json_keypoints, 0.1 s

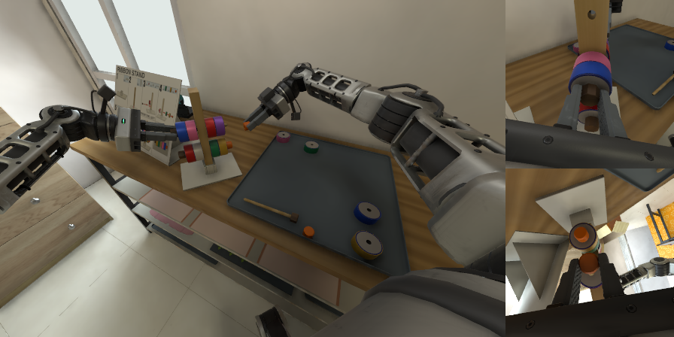R 577 -215 162, 3 82 -57, -100 7 5, 24. L 596 15 171, 5 -94 -35, -97 4 -24, 22. Base. Head -23 42. Camera 117 -33 415, 69 -29 -67, -39 -92 0
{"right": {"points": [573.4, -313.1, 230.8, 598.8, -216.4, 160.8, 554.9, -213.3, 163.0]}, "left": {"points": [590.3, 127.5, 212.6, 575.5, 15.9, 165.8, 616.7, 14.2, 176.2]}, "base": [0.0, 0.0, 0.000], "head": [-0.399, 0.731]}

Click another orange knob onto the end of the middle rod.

{"right": {"points": [584.2, -285.3, 230.2, 597.8, -182.4, 169.0, 577.5, -181.6, 169.3]}, "left": {"points": [590.1, 127.6, 212.6, 586.2, 15.5, 168.9, 605.6, 14.7, 173.8]}, "base": [-0.1, 0.0, 0.000]}
